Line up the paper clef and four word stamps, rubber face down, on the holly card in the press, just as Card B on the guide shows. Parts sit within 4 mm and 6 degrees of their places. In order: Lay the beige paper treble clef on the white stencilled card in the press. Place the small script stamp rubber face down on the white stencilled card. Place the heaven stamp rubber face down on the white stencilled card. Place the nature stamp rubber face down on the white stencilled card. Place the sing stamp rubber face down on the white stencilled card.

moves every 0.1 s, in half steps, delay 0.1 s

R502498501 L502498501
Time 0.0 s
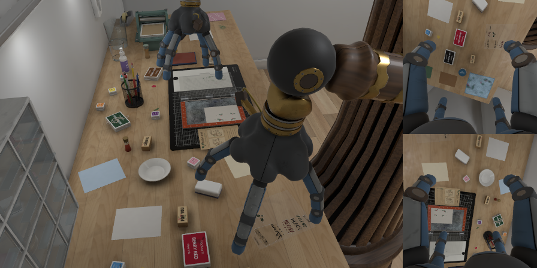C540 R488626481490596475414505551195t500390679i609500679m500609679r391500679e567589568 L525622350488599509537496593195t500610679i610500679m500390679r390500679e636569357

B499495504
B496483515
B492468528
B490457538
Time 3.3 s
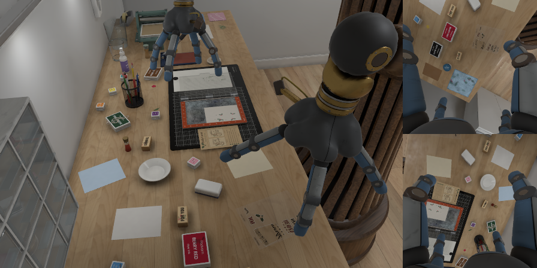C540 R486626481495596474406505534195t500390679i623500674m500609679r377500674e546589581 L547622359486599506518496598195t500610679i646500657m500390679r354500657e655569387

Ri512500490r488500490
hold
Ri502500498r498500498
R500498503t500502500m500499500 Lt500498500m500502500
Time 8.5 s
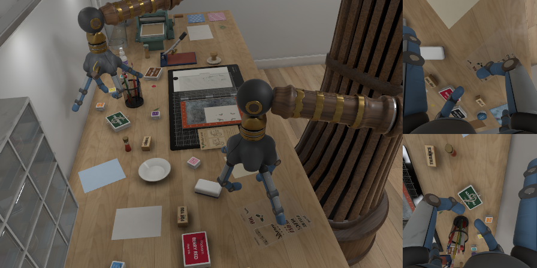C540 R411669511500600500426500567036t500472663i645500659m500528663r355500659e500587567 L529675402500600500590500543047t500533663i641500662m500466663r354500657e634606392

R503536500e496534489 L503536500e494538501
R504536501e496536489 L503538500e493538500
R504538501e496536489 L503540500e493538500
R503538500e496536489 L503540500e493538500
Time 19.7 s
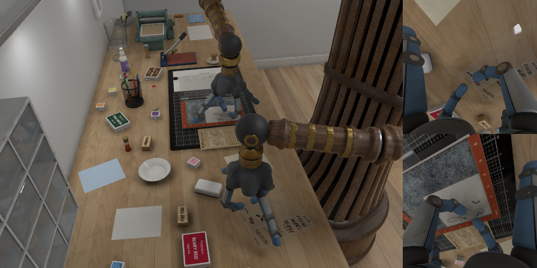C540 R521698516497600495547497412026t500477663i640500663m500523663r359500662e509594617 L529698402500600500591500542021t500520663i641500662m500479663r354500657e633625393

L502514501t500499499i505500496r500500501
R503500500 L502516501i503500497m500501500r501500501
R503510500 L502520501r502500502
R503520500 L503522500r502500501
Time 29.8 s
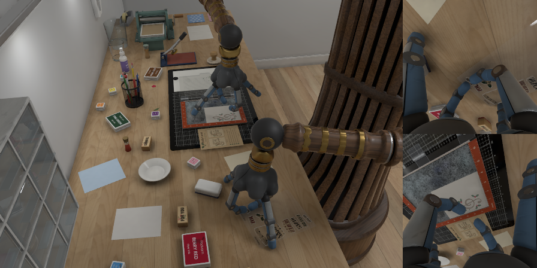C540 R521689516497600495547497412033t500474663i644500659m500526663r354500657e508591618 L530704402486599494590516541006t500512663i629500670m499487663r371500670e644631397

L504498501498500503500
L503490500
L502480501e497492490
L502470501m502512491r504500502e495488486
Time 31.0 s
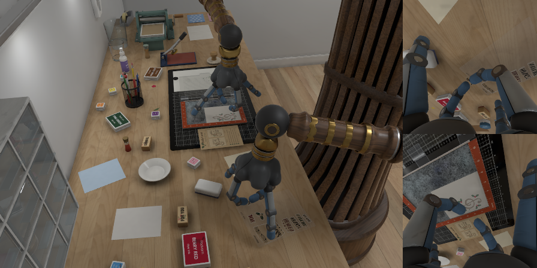C540 R521689516498600494547496412033t500474663i644500659m500526663r354500657e508591618 L530694403483598493589519541006t500512663i621500675m500487663r381500676e645630395

R489432472467494481500 L504430525537498514500t500497497i499500500m501506495r502500500
R479430455453492473500 L499426539552498521500t500498498i499500500m501505496r499500499e529514514
R472436440447492471500 L491430546558498523500i502500498m501504497r494500498
R468444432444492471500e536518529 L485438551559498524500t500498499i507500496m501503498r490500495
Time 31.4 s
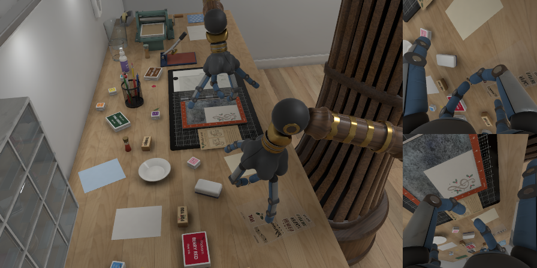C540 R519676509511595472548470418033t500474663i644500659m500526663r354500657e512584630 L530680409473595517587516547006t500513663i620500675m501487663r383500676e652632397

R467452423444490471500e537550510 L481446556562498523500t500499499i510500494m500502498r489500494
R468458419444490471500e538578488 L480450557562498523500i511500494r490500494
R472464417443492470500e542604466 L478456561559498524500i509500494m500502499r491500494
R476466415443492470500 L475460564559496524500i508500495m500501499r492500495
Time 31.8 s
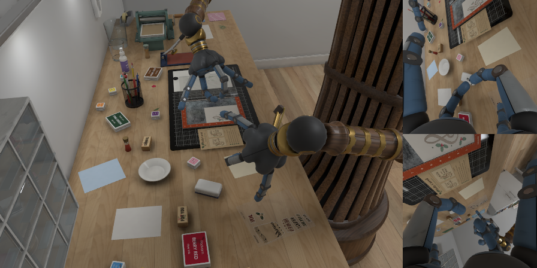C540 R512663489536568436542427445033t500474663i644500659m500526663r354500657e519592632 L524666424456568558584507555006t500513663i630500669m501487663r370500669e654638406

R480470413446492472500 L473464567559496524500i506500496r494500496
R485476409447492474500 L470468567559498524500i505500497r495500497
R493480405446492472500e534608383 L465474574559498524500i504500497r497500497
R502484402449494472500e528592374 L462478579556496522500m500501500r498500498
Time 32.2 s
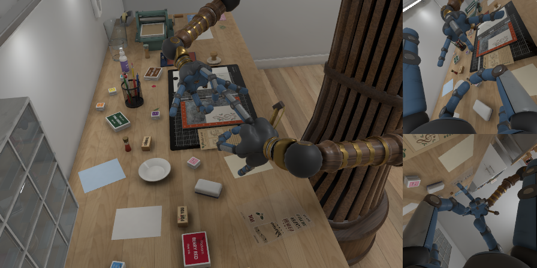C540 R507656470551529419526405482033t500474663i644500659m500526663r354500657e527617616 L517656439446529579582496557007t500513663i638500664m501487663r362500664e652646420

R513490418461496479500e521566394 L465486568543496516500r498500498
R521494441475498487500e516540427 L474494553527498510500i501500499
R515496469488500493500 L486498529514498505500i501500499m500501499
Lr499500499
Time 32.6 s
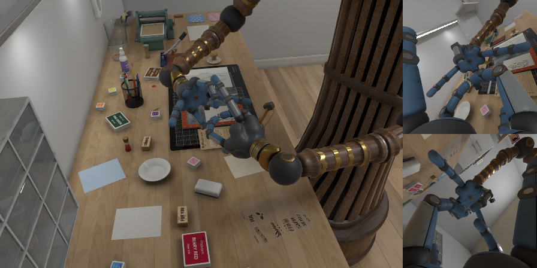C540 R509653455557502418514401507033t500474663i644500659m500526663r354500657e531631594 L510653452444502583582489556007t500513663i640500663m501486663r360500662e648649430

R503498500 L503498502i501500499
hold
R503500500
hold
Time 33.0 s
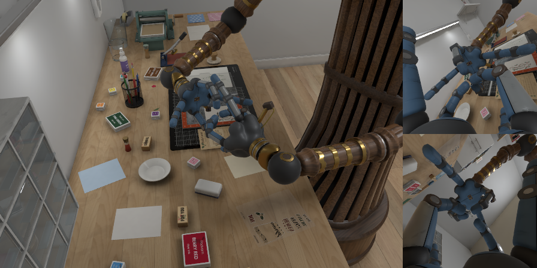C540 R510653453556500417513401509033t500474663i644500659m500526663r354500657e532632593 L510653453443500582582488556007t500513663i641500662m501486663r359500662e648649431

R503498500499500502500t500505500i502500498m500494499
hold
R504498501499498502500t500505500
Rt500505500m500495500
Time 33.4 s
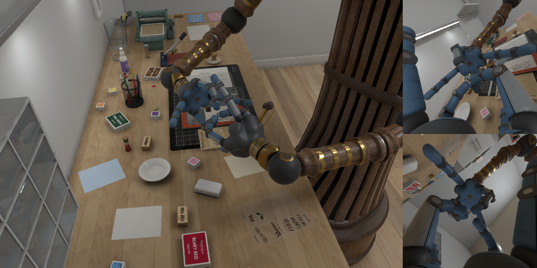C540 R510653453556500417513401509024t500478663i643500660m500522663r354500657e532633593 L510653453443500582582488556007t500513663i641500662m501486663r359500662e648649431

Rt500505500m500495500
Rt500499500m500495500
Rt500501499m500498499
Rt500502498i501500499m500498497r504500503
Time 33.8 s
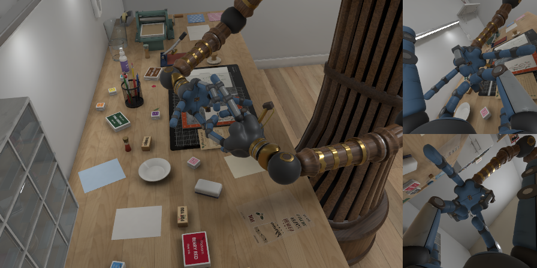C540 R510653454557500418513401510019t500480664i643500660m500519664r354500657e532633593 L510653453443500582582488556007t500513663i641500662m501486663r359500662e648649431

Rt500504498i499500500m500498498r505500505
Ri499500501r505500505 Lm499501499
Rr505500504
Rt500503499i501500499r502500501 Lm499501500
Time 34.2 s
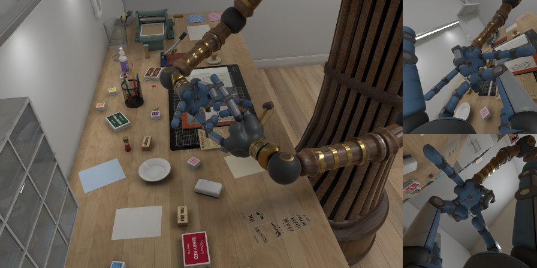C540 R510653453557500418513401510019t500480663i640500663m501519663r358500661e532633593 L510653453443500582582488556007t500513663i641500662m501486663r359500662e648649431

L503500500t500499500m500500501
R503500500r502500501 Lt500501500m500499500
R503498500i499500501 Lt500502500m500498500
R498498509503500502500i497500502 L509498492498504503500t500503500m500497500
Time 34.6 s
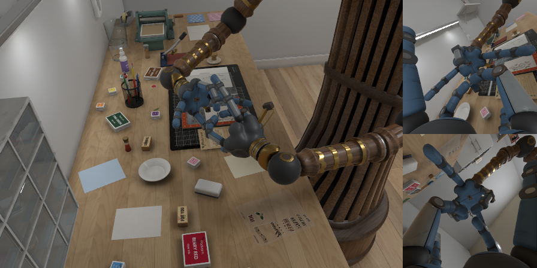C540 R510653453557500418513401510019t500481664i640500662m501519664r361500663e532633593 L510653453443500582582488556007t500513663i641500662m501486663r359500662e648649431

R490498527508502506500 L521500471491510506500t500504500m500496500
R484502548516504509500i500500499m499497498r501500501e489474549 L535504449478518509500t500508500i502500498m500492500r498500498
R484508565525504513500i499500501e484458573 L546510434465530514500t500513500i504500497m500488500r496500497e482456400
R489514576533506519500e480446585 L551514428458538516500t500515500i504500497m499485500r496500497e471442384
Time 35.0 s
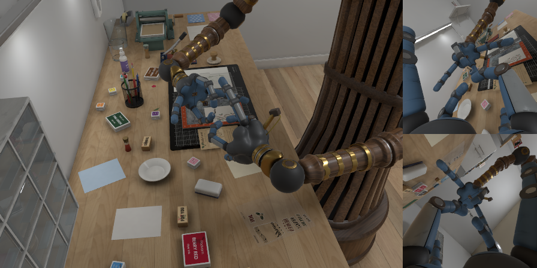C540 R507654461555510417518402501019t500481664i638500664m500519664r363500665e532630599 L515654446451507587587499549020t500520663i642500661m501480663r359500661e647647424

R495518578537506520500e482436586 L551518428457542518500t500511500i503500498r497500498e468436392
R501520576537506520500e479430579 L550520432454542518500i501500499r499500499e466436405
R504520572537506520500i500500499m500497498e477426572 L547522436454542518500m500497500e469438417
R507522572537504520500e473420564 L546524437454542518500
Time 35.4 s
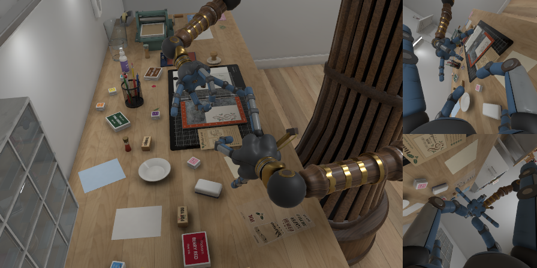C540 R506659478547540421532409473019t500481664i637500665m500519664r364500665e529617618 L526660430476532592596524517045t500533663i645500658m500468663r355500658e642635403

R508524570537504520500i500500499 L545526439453542517500i501500499r499500499
R510526567537506520500 L544526440453542517500
R513530567539506521500 L544528443453542517500
R514532565539506521500 L546530444453542517500
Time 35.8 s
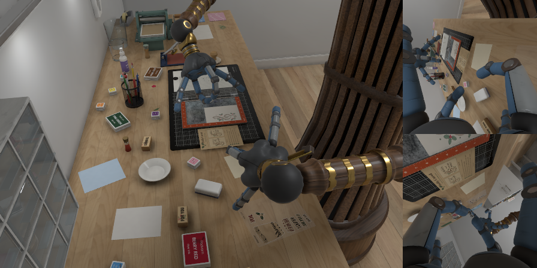C540 R507666494535567434542426447019t500481664i636500665m500519664r364500665e524599632 L536667417497560580590537476046t500533663i646500658m500467663r354500658e639624390

R514532562540506520500 L545532446454542518500e512466464
R515534561540506520500 L544534448454542518500e519470467
R516536559539506521500 L542536449453540517500e527478473
R517540557539506521500 L542540454454540518500e534484478
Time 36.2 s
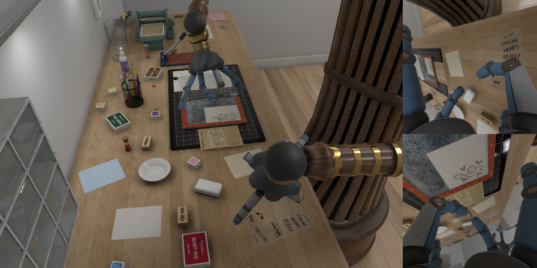C540 R509675509520588456548452427019t500481664i636500665m500519664r364500665e518584637 L546675404507584553571533438047t500533663i646500657m500467663r354500657e643618383

R517544555540506520500 L539542457454540518500
R516548549540506520500 L538546458454540518500
R514554542539506521500 L536554464454540518500
R512554534534506518500 L529554471459536515500
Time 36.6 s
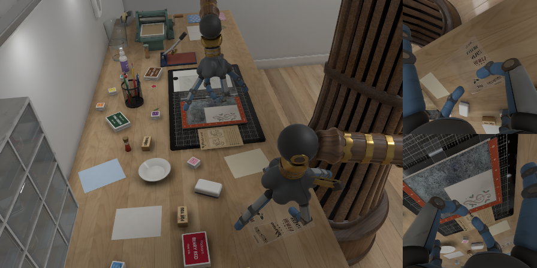C540 R511686521504598483549483415019t500481664i636500665m500519664r364500665e513581633 L554686393505598519543515411047t500533663i646500657m500467663r354500657e653616379

R509546522523504512500 L517546483472524511500
R506534509514502508500 L510532493485514507500
L506516499493506502500
hold
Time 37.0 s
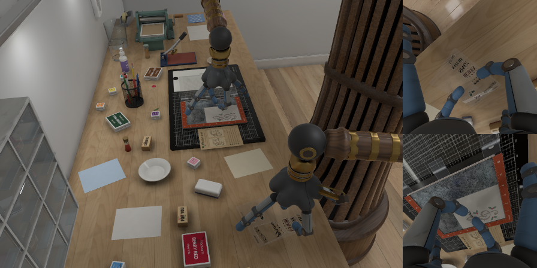C540 R512695525496600497547500412019t500481664i636500665m500519664r364500665e509586625 L557695389499600501526501404047t500533663i646500657m500467663r354500657e661616379

hold
hold
R504512501500508500500 L502508501500498500500
R506522502500516500500 L503518502
R503514502500512500500 L503524502500498500500
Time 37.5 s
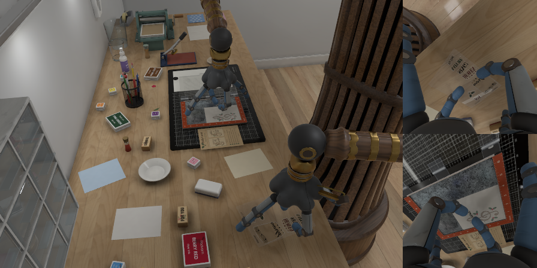C540 R512696526496600498545500411019t500481664i636500665m500519664r364500665e510588624 L557696389499600500527500404047t500533663i646500657m500467663r354500657e661617379

R502504501 L503522502
R503510500 L503524502
R503520500 L503526500
R502518501 L502520501
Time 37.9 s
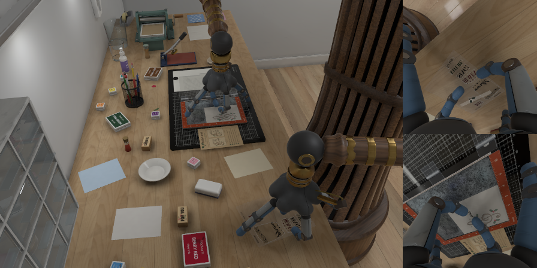C540 R513699526496600498540500409019t500481664i636500665m500519664r364500665e511590624 L558702389500600500528500404047t500533663i646500657m500467663r354500657e661618381

R502510501 L502510501
hold
L503500500
hold
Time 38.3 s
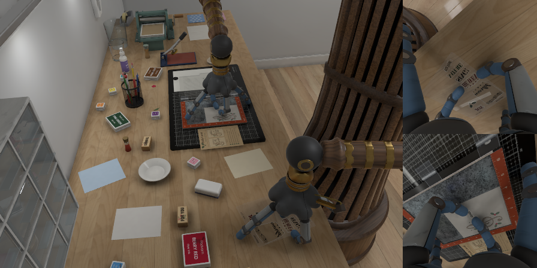C540 R513701526496600498540500409019t500481664i637500664m500520664r364500665e512592624 L558705389500600500528500404047t500533663i646500657m500467663r354500657e661619382

hold
R502502501t500501499i499500501m500497498 Lt500498500m500503500
R502504501i500500501m500499500 L502502501t500496500m500505500
R502502501t500499500i499500500m500501500 L502500501
Rt500499500i499500500m500502500 Lm500501500
R502500501t500498500m500503500 Lt500500499i500500501m500504498r500500501
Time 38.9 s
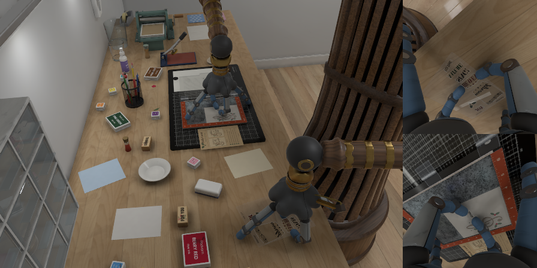C540 R513702526496600498540500409019t500480663i637500665m500520663r364500665e512592623 L558705389500600500528500404041t500531663i646500657m500470663r354500657e661619382

Rt500496500m500504500 Lt500498498i495500504m500507497r505500504
R502494501i500500501 L500500500498500499500i493500506r507500506
R502488501t500497501 L501498498i494500505r506500505
R501480498i501500499r498500499 L503498500498500499500
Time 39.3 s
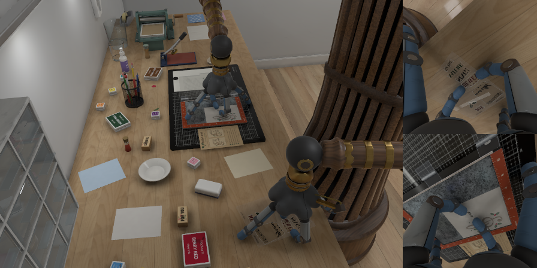C540 R513701526496600498540500409026t500477663i637500664m500523663r364500665e512592624 L557705389500600500528500404041t500531663i640500663m500471663r360500663e661619382

R501474498t500501500i505500496m500499500r495500496 L503498502496500499500t500496498i502500498r499500499
R503466500i507500495m500499500r493500495 L502498501494500498500
R502462501i506500495r494500495 L502498501494500498500
R502462501i504500497r495500496 L500498503494500498500t500495497i503500497r499500499
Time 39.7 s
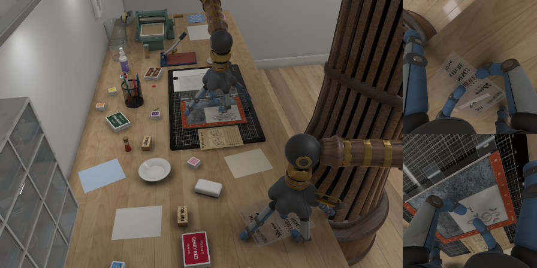C540 R513697526495600498541500409027t500477664i639500662m500523663r361500663e511589625 L558705389500600497528497404041t500532663i635500667m500471663r363500665e660619382

R502466501 L500498503492500497500i503500498m500506497r500501500
R503478500i504500496 L502498501492500497500t500493496i502500498m500507497
Ri503500497 L502498501491500496500t500492495i502500499m500508496r501500500
L502496504488500496500i499500500m499510495r501500501
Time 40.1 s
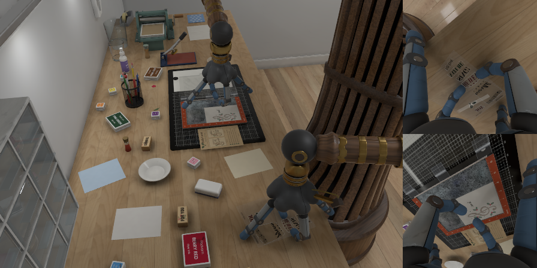C540 R513689526495600498540500409026t500477663i644500659m500523663r354500658e510586626 L557704389502600492528492404040t500532663i634500667m500471663r366500667e658619381

Ri504500497 L502494504488500496500t500492495i494500504m499511494r502500501
L502490501
Ri502500498 L501486498i492500505m500512493r501500501
L503476500
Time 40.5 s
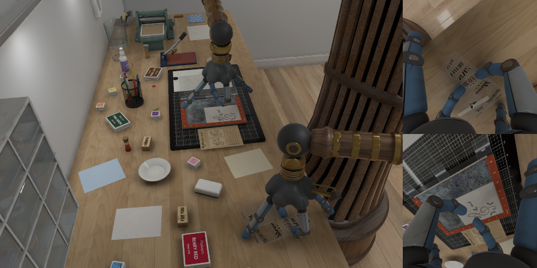C540 R513689526496600498541500409026t500477663i645500658m500523663r354500658e510586626 L558703389504599484528484405040t500531663i630500670m500471663r371500671e656618381

L502468501i495500503r498500499
L503462500i495500502
L503462500
L503476500i496500502
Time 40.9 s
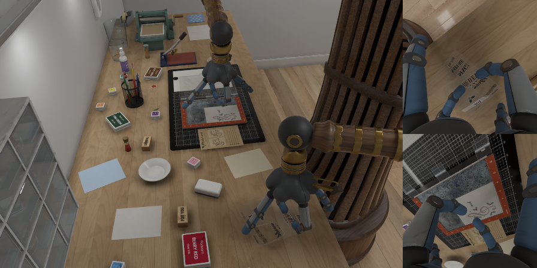C540 R513689526496600498541500409026t500477663i646500658m500523663r354500658e510586626 L558697389504599484528484405040t500531663i624500674m500471663r371500671e656616379

L500492500i495500502
hold
hold
R499476494496504492500t500497500m500502500 L498476509506500505500t500493496i498500501m499511494e504494495
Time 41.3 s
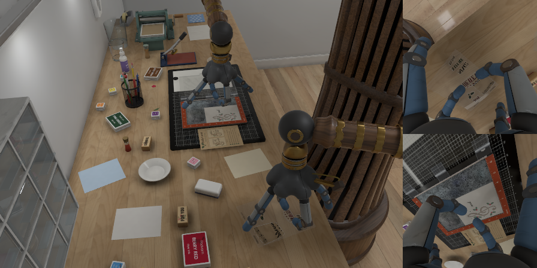C540 R513689526496600498541500409026t500477663i646500658m500523663r354500658e510586626 L557694389505599485528484405040t500531663i617500676m500471663r372500672e656616379

R498452486493510482500t500496500m500504500 L493452517516500509500t500495497m499508496e515492493
R494440471488518469500r500500499 L483440530529498519500m499507497e524502501
R490442456484522458500 L472438541539498524500t500497498i503500499m499505497r497500498e531516513
R484446444480526453500r499500499 L466440547544500528500i507500497r495500497
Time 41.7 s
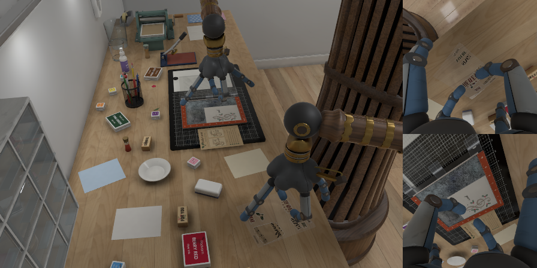C540 R512681522508599493533490406032t500474663i646500658m500526663r355500658e510583628 L555685393497600496529497404040t500531663i616500677m500471664r372500672e660615378

R483450435478526452500 L461446553546500529500i510500495m500504498r493500495
R484456434478526452500 L458454556547500527500t500498498i511500494m500503498r493500495
R485462432477526453500 L458458556547498527500t500498499i511500493r493500495
R488468429477526453500 L457460558546498529500i510500494r495500496
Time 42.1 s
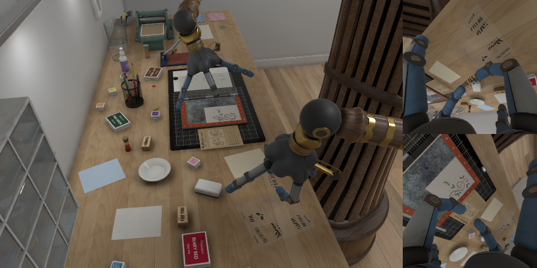C540 R510670508539588474507469405034t500474663i646500658m500527663r353500657e511588625 L546673406478593529526534410040t500531663i625500673m500471664r366500667e665621384

R489470427480526453500 L457462562547498530500i508500494m500503499r496500496
R490474426480526453500 L455468564547500530500i506500496r496500497
R491476424479528455500 L454472563546500529500t500499499i505500496m500502499r495500496
R494478424479528455500e524568451 L453472564546498529500r494500495e481544563
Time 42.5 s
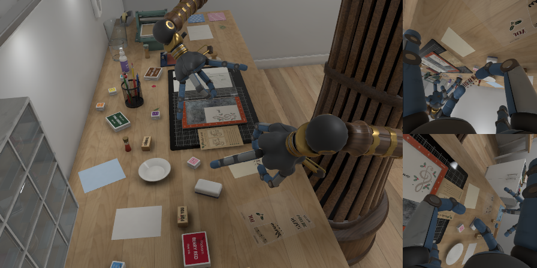C540 R507662492560565452475458413034t500474663i646500658m500527663r354500657e514602617 L535664420460571558516568428040t500531663i635500666m500471664r364500666e665632396

R497480423480526453500e526566447 L451474566546498529500i503500498e477544565
R501482421480526453500e533570445 L452476569544498528500e469542569
R505484419479526455500e542572444 L451480570544498528500i502500499e464540573
R510486418479528455500e549572444 L448482574544498528500r497500497e461534570
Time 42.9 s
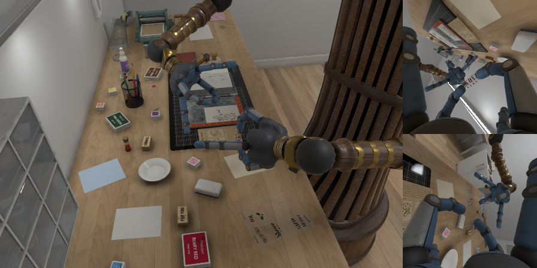C540 R506656474566533432444461427034t500474663i646500658m500527663r354500657e519616606 L523657435448538577500589455041t500531663i640500663m500471663r360500663e660641410

R516490420480526456500e555570446 L449486572543498526500i501500499e457526562
R520492433485520469500 L461492560530498520500i502500498e465516544
R523496452491512481500 L472496544519498511500
R515498476496506492500 L488498523
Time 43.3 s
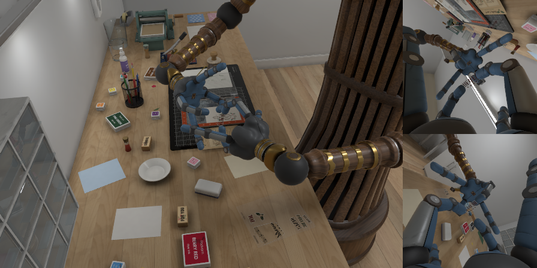C540 R508653456559504419423472443034t500474663i646500658m500527663r354500657e529630595 L512653451444505583483597483041t500531663i640500663m500471663r362500664e652647423

hold
R503498500
hold
hold
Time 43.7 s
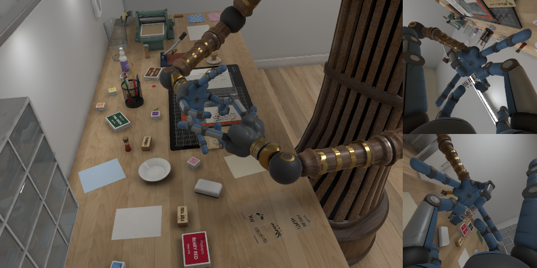C540 R509653453557500418420474445034t500474663i646500658m500527663r354500657e531632593 L510653454443500582481597487041t500531663i640500663m500471663r362500664e651647425

hold
R504500501498500499500t500506500m500495500
R507500500
Rm500495500
Rt500506500m500494500
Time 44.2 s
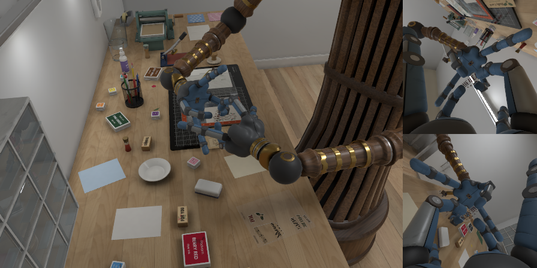C540 R510653453557499418420474446026t500478663i646500658m500524663r354500657e532633593 L510653454443501582481597486041t500531663i640500663m500471663r362500664e651647425

Rt500505500m500495500
Rt500506500m500494500
Rt500501499m500497498r501500501
Rt500501498i496500503m500496497r504500503
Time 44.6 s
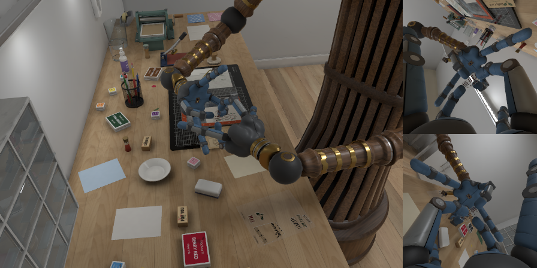C540 R510653453557499417420474446018t500482664i646500658m500520665r354500657e532633593 L510653453443501582481597486041t500531663i640500663m500471663r362500664e651647425

Ri494500505m500496496r505500504
Ri493500505r505500504
Ri495500504r505500504 Lt500499500i503500498r496500497
Li501500499m500501500r498500499
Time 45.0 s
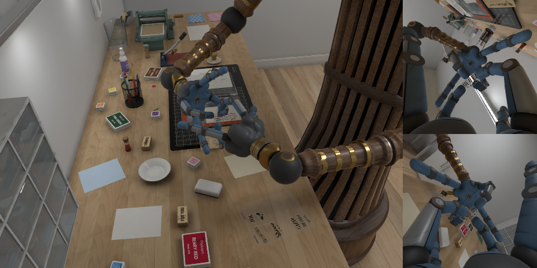C540 R510653453557499418420474446019t500482663i642500661m500520664r358500661e532633593 L510653454443501582481597486041t500531663i640500663m500471663r362500664e651647425

L503500500t500501500i499500500m500499500r499500500
Lt500502500i499500501m500498500r501500501
R501498506502500501500 L505498496t500503500i498500502m500497500
R491500526509502502500i499500501r501500501 L518498479494500495500t500503502m500496500r501500500
